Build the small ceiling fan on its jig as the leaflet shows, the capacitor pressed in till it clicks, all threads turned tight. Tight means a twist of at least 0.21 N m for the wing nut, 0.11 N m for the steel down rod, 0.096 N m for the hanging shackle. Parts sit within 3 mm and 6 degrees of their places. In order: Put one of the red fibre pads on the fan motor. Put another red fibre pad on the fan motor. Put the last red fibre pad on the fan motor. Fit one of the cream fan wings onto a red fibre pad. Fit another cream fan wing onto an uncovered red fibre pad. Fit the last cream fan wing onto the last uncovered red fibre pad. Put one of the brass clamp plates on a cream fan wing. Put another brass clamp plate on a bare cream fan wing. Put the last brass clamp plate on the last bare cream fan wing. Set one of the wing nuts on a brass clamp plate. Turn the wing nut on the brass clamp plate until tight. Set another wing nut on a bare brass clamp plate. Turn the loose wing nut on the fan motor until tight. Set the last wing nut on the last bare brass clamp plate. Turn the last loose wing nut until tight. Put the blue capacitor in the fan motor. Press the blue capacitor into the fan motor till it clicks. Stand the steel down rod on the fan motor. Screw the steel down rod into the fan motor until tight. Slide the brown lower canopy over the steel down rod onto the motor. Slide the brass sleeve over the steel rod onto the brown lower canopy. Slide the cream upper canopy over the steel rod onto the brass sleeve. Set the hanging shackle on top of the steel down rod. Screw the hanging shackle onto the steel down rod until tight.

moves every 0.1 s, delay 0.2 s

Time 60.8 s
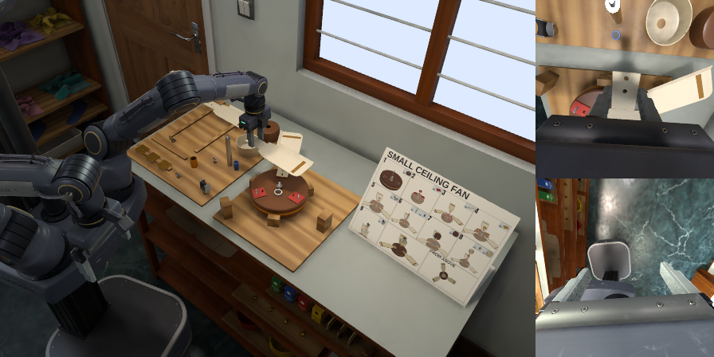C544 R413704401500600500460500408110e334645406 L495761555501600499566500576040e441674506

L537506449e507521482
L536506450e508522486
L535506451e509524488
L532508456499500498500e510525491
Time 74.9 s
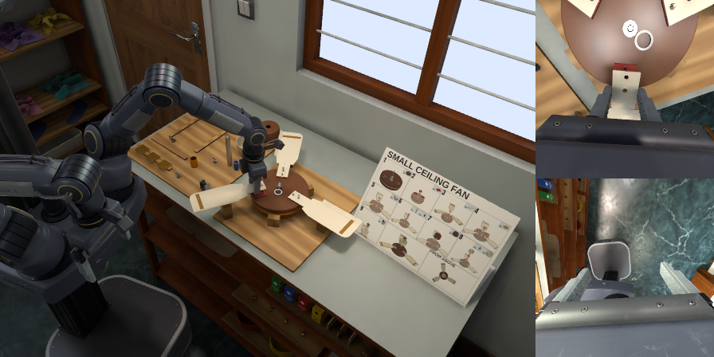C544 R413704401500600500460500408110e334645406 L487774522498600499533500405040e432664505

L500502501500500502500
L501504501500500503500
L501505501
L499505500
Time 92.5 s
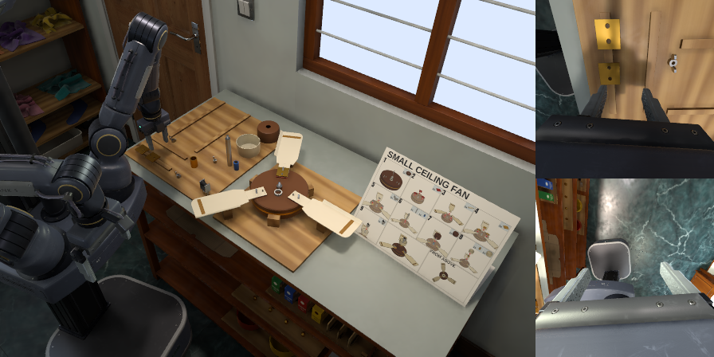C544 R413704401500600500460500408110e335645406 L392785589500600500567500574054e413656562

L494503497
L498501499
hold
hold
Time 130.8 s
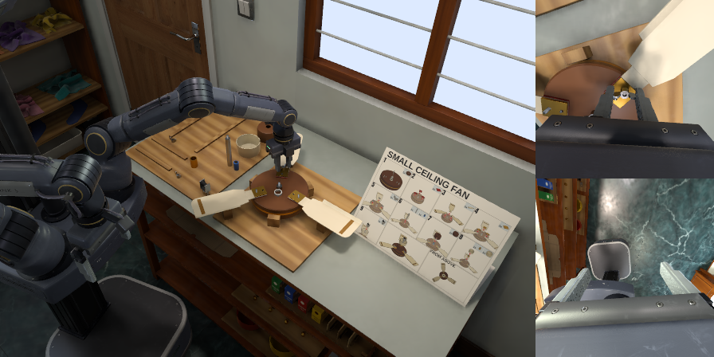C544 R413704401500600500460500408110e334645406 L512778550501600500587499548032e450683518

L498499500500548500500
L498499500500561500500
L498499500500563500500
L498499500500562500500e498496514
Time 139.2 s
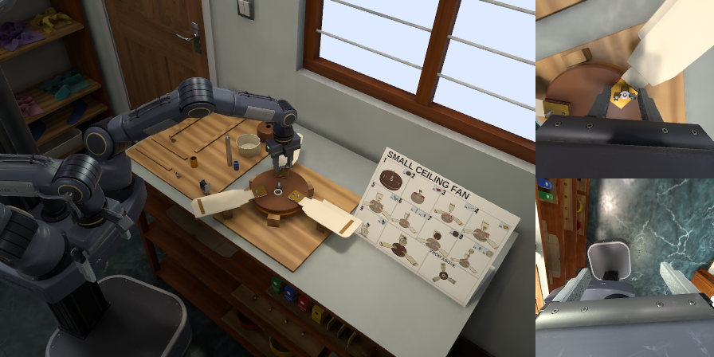C544 R413704401500600500460500408110e334645406 L512778550501600500589500545033e450683518

L499499500500504500500
L499499500500525500500
L499499500500548500500
L498499500500559500500
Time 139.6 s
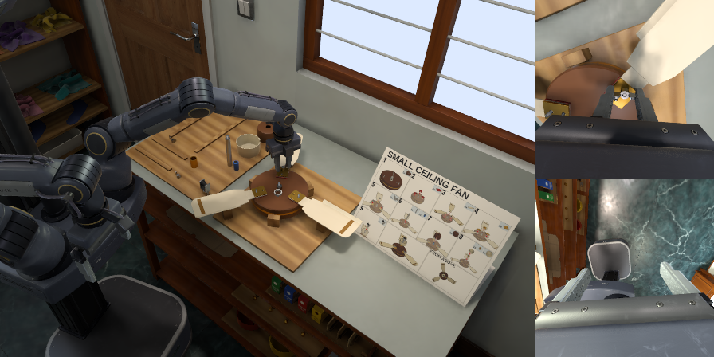C544 R413704401500600500460500408110e334645406 L512778550500600500595500532032e450682520

L498499499500562500500
L498499499500563500500
L498499499500563500500
L497499500500563500500e498497515
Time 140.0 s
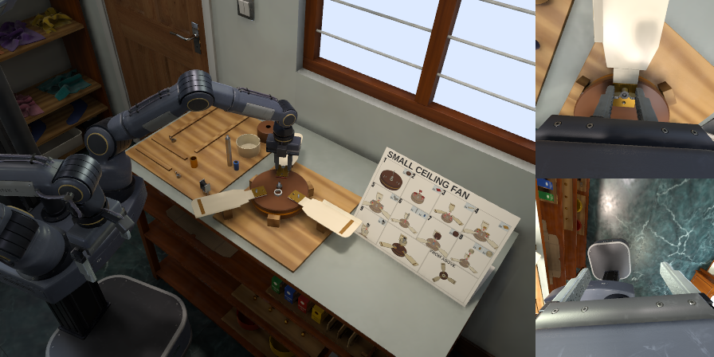C544 R413704401500600500460500408110e334645406 L512778550501600500586499448032e448679526

L497499500500562500500
L497499500500562500500
L497499500500561500500
L497499500500561501500
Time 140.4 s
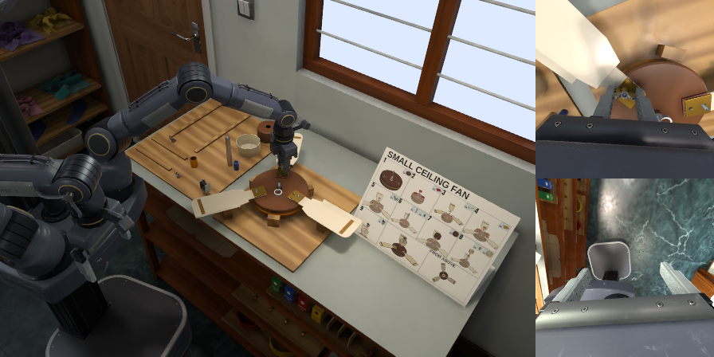C544 R413704401500600500460500408110e334645406 L512778549501600500511500401032e447678533

L497499501501563501500
L497499501501562500500
L497498501501559500510
L497498501501538500500
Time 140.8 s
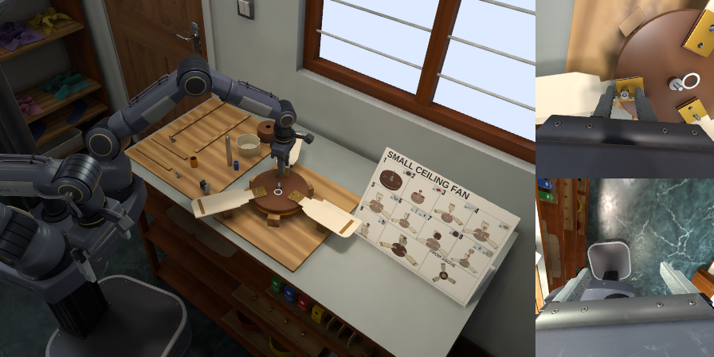C544 R413704401500600500460500408110e334645406 L512778549501600499438500421032e446677540

L498498502500517500500
L498498501500504500500
L499499500
hold
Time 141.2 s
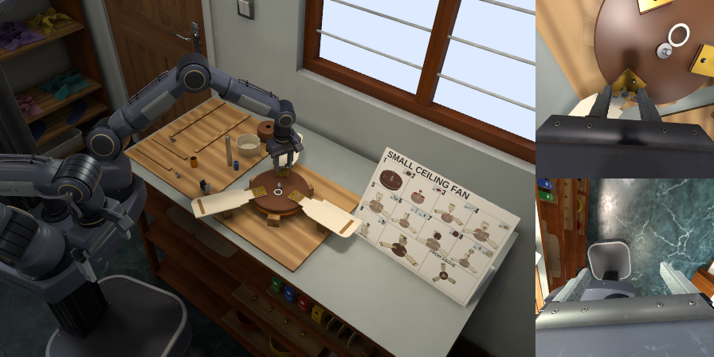C544 R413704401500600500460500408110e334645406 L512778550500600499410500457042e445678543

hold
hold
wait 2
L499499500500475500500
L499499500500450500500e503500484
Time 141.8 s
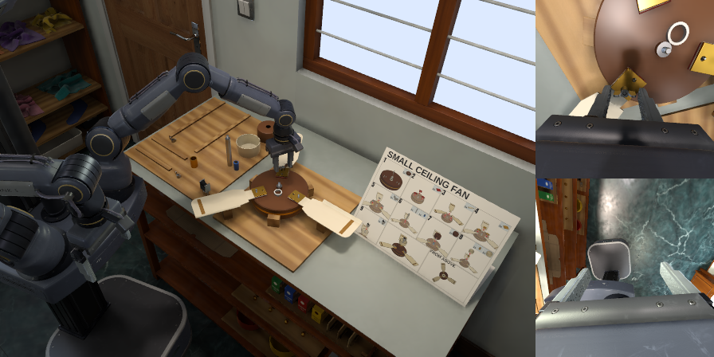C544 R413704401500600500460500408110e334645406 L512778550500600500410500457042e445678543

L499499499500438500500
L499499499500438500500
L498499500500439500500
L499499500500438500500
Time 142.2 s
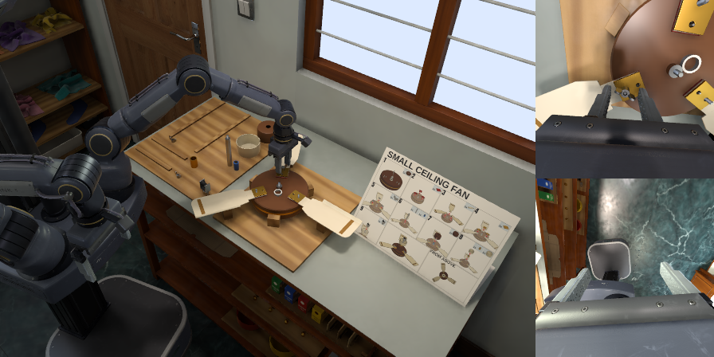C544 R413704401500600500460500408110e334645406 L512778549500600500457500410042e447677536

L499499500500438500500
L499499500500437500500
L499499500500439500500
L499499500500438500500e504506481
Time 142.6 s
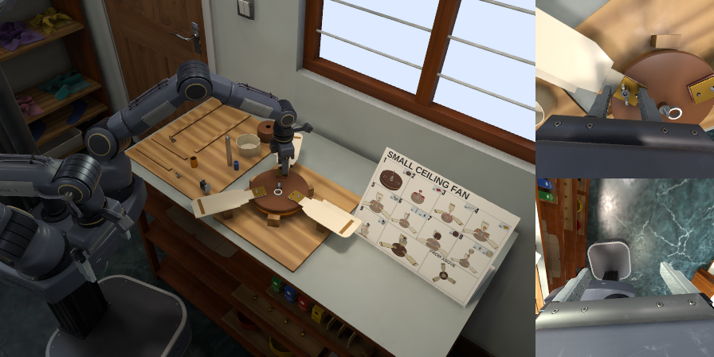C544 R413704401500600500460500408110e334645406 L512778549500600500543500410042e448678530

L499499500500438499500
L499499500500437499500
L499499500500438500500
L499500500499441500460
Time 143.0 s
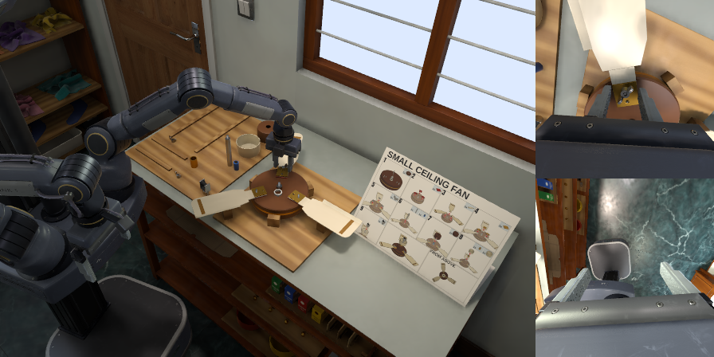C544 R413704401500600500460500408110e334645406 L512778550501600500599499488042e449680523

L499500500500464500460
L498499501500485500460
hold
L499499500500500500490
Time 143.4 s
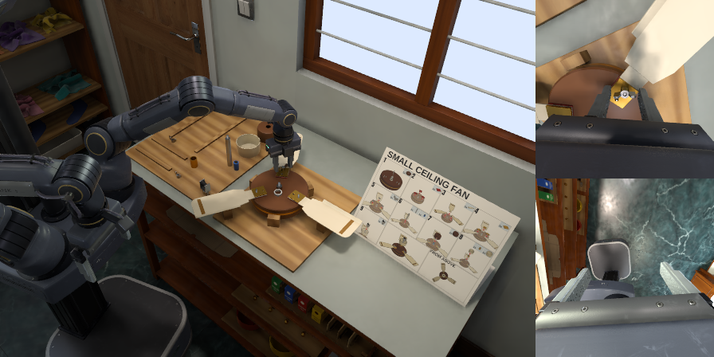C544 R413704401500600500460500408110e334645406 L512778550500600500590500543035e450682519

L499499500500501500490
L499499500500505500490
L499499500500525500500
L498499500500547500500e498496509
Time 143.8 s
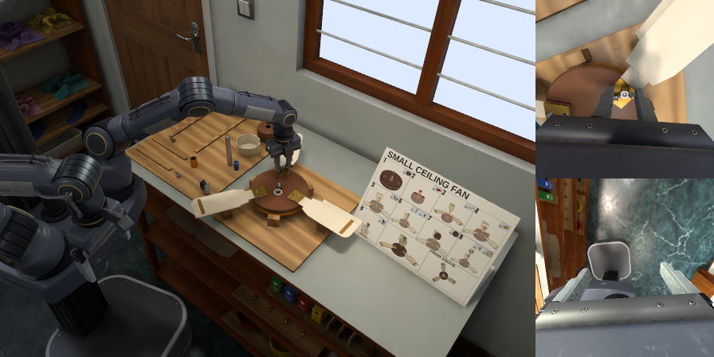C544 R413704401500600500460500408110e334645406 L512778550501600500593500537032e450682519

L498499500500559500500
L498499500500561500500
L498499500500563500500
L498499500500562500500
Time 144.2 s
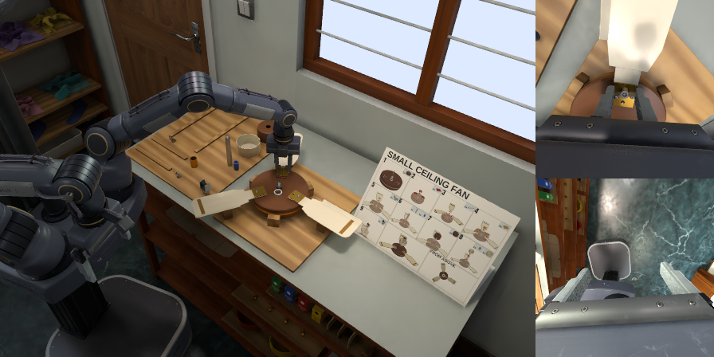C544 R413704401500600500460500408110e334645406 L512778550501600500594499466032e449680524

L498499500500562500500
L498499500500562500500
L497499500500562500500
L497499500500562500500
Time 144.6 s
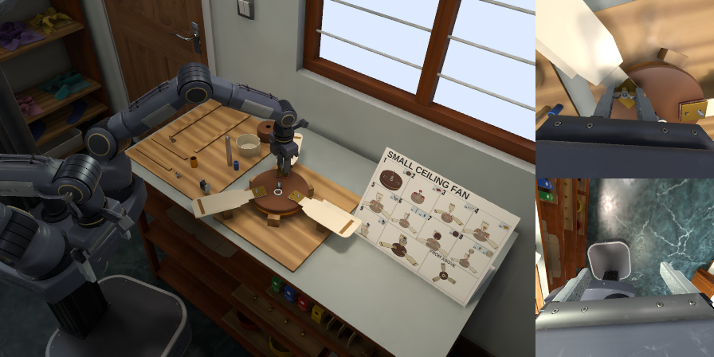C544 R413704401500600500460500408110e334645406 L512778549501600500521499402032e447678532

L497499500500561500500e498499513
L497499501501563500500
L497499501501563500500
L498499501501559500510
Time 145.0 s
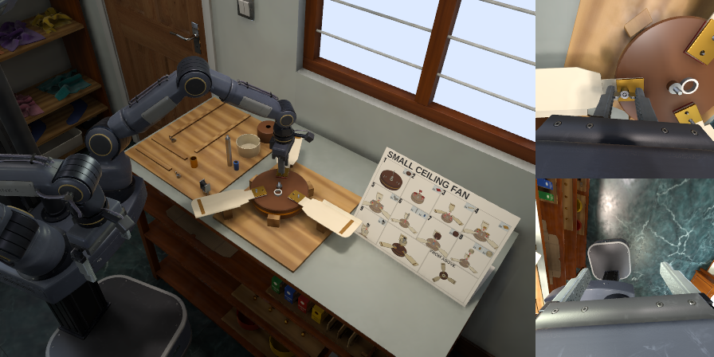C544 R413704401500600500460500408110e334645406 L512778549501600499446500416032e446677538

L498498501501538500500
L498498501501517500500
hold
hold
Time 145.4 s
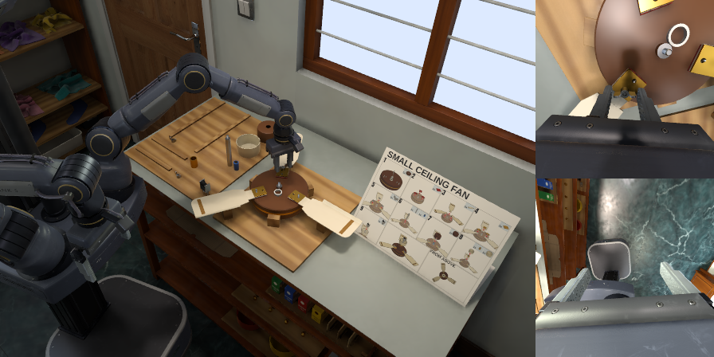C544 R413704401500600500460500408110e334645406 L512778550500600500409500459042e446677542

L499500500
hold
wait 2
L499499500500477500500
L499499500500454500500
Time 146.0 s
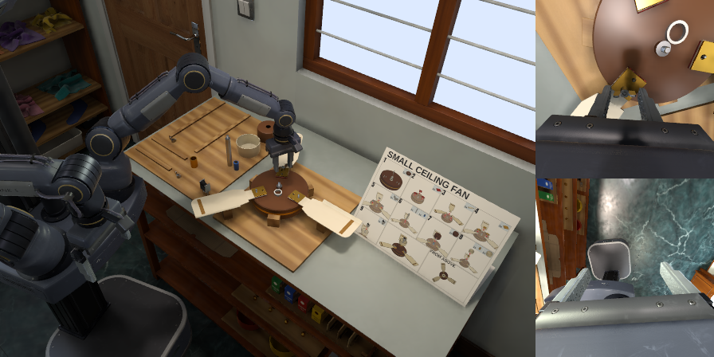C544 R413704401500600500460500408110e334645406 L512778550500600500409500459042e446677542

L499499500500444500500
L499498499500444499500
L499499499500443499500
L499499500499443500500
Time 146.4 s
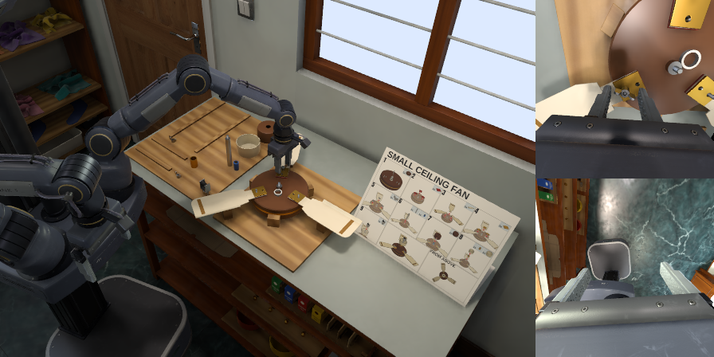C544 R413704401500600500460500408110e334645406 L512778550500600500449500414042e446677537

L499499500499443500500e504504483
L499499500500444500500
L498499500500444500500
L499499500500444500500
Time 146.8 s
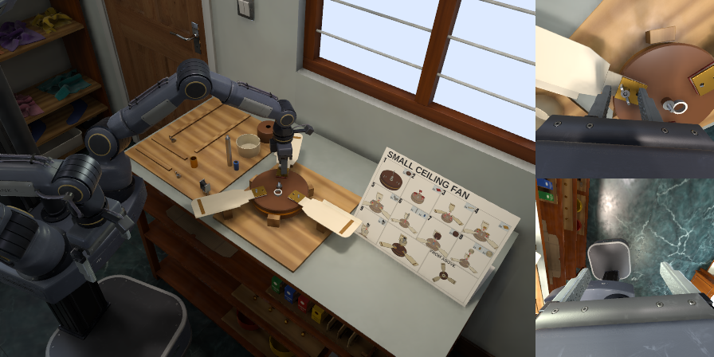C544 R413704401500600500460500408110e334645406 L512778550501600500529499404042e447678530

L499499500500443500500
L499500500500444500500
L499499500499444500500
L499499500499443500500
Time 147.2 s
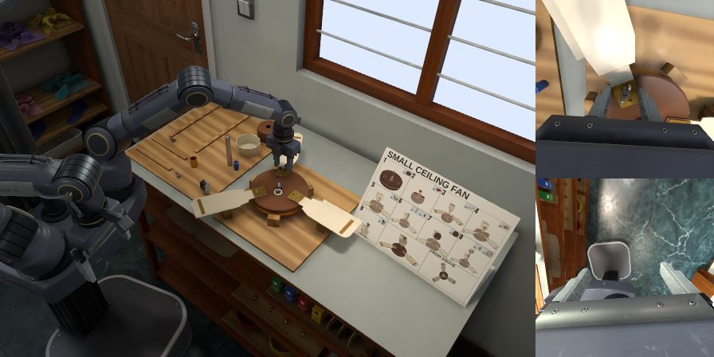C544 R413704401500600500460500408110e334645406 L512778550500600500589500455042e449680525

L499499500500443500500
L499499500500447500460e503508483
L499499500500466500460
L499499501500487499460
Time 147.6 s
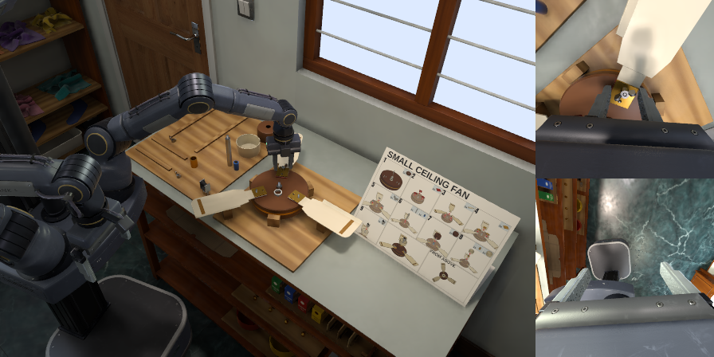C544 R413704401500600500460500408110e334645406 L512778550500600499594500535042e450683519

L499499500500498499466
L499499500500504500500
L499499500501524500500
L498499500501545500500
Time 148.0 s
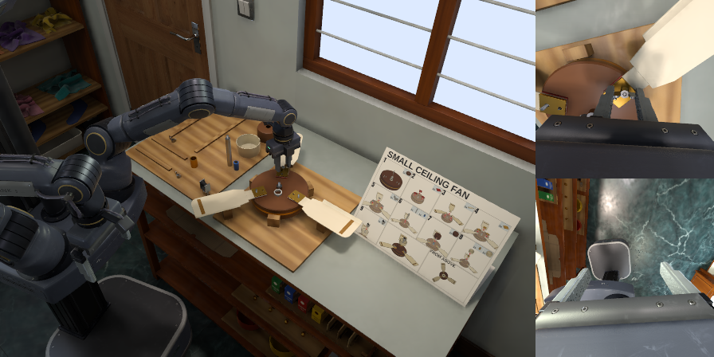C544 R413704401500600500460500408110e334645406 L512778550501600499585500552032e450683518

L498499500500555500500
L498499500500557500500
L498499500500558500500
L498499500500559500500
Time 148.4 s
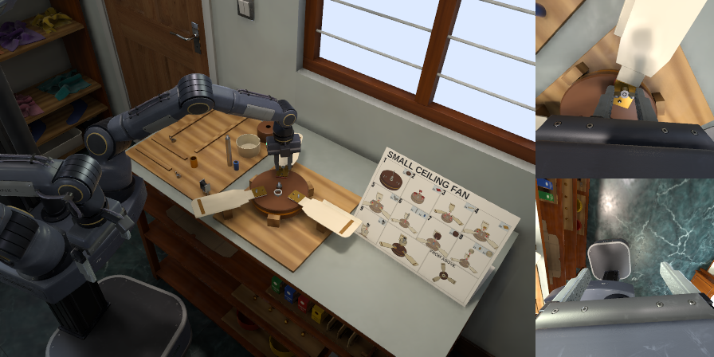C544 R413704401500600500460500408110e334645406 L512778550501600500598499482032e449680523

L498499500500559500500
L498499500500559500500
L498499500500558500500e498498512
L497499500500559500500
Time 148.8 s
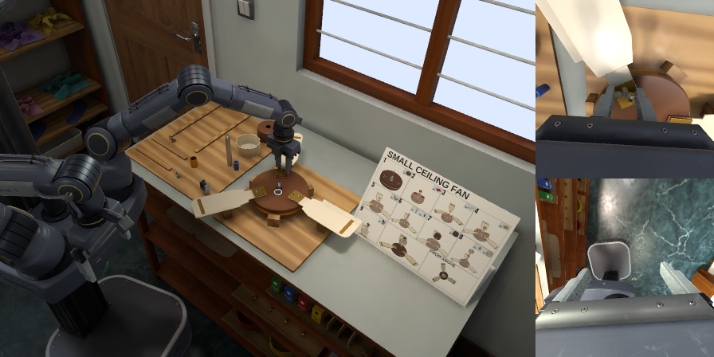C544 R413704401500600500460500408110e334645406 L512778550501600500552499415032e448678530

L497499500501558500500
L497499501501558500500
L497499501501558500500
L497499501501557500500
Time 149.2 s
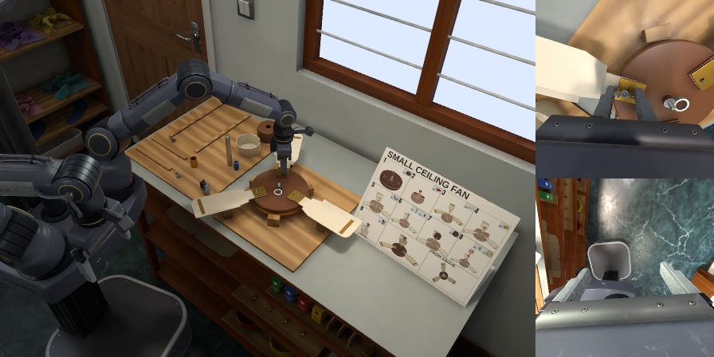C544 R413704401500600500460500408110e334645406 L512778549501600499481500402032e447677536

L498499501501548500500
L498499501501537500500
L498499501501526500500
L498499501501519500500
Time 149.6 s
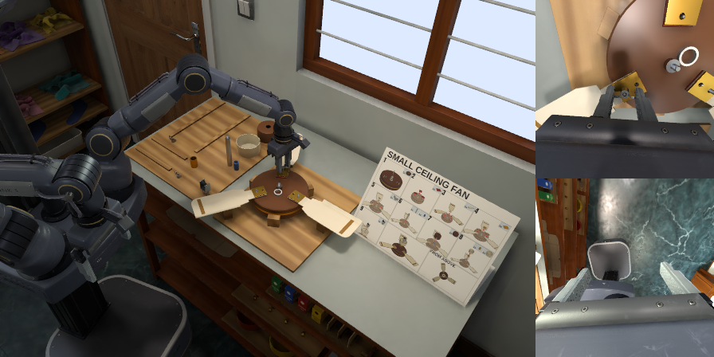C544 R413704401500600500460500408110e334645406 L512778549501600499417500445032e446677541

L498499501501510500500
hold
L498499501500501499500
hold
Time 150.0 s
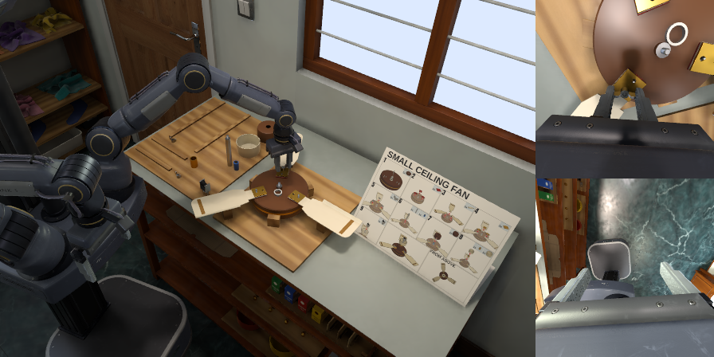C544 R413704401500600500460500408110e334645406 L512778549500600500409500459032e446678542

hold
L498499501501504500500
L498499501501508500500
L498499501500510500500
